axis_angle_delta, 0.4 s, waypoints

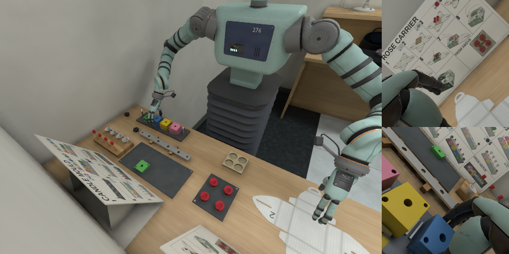R 304 -364 845, 0 0 -100, 100 2 0, 53, tips 13 5 105, 18 71 105, 3 71 105. L 449 400 982, 0 0 -100, -100 0 0, 81, tips 13 10 103, 18 -89 104, 3 -89 105. Base. Camera 813 236 1467, -60 -43 -67, -56 83 -3

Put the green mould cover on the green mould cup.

right position: 0.0 0.0 0.4; gripper: 5.9; thumb: 0.0 -0.3 0.0; index: 0.0 0.4 0.0; middle: 0.0 0.3 0.0
left position: 0.0 0.0 0.0; rotation: -0.72 0.69 0.00 0.1
